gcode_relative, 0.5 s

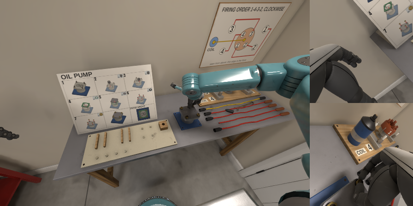R 507 -323 60, 0 0 -100, 37 -93 0, 2, tips 15 34 107, 19 57 109, 7 44 66. L 398 410 151, 0 0 -100, -100 0 0, 96, tips 15 12 123, 21 -106 124, 4 -106 125. Base. Head -14 44. Camera 169 -20 481, 69 -18 -70, -25 -97 0

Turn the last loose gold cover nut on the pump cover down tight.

T1 G91 G1 X-0.4 Y0.9 Z-0.7 A0.1 B0.0 C-12.5 S0.0
T1 M100 (thumb) 0.6 0.7 -1.1
T1 M100 (middle) 0.0 1.0 -3.0
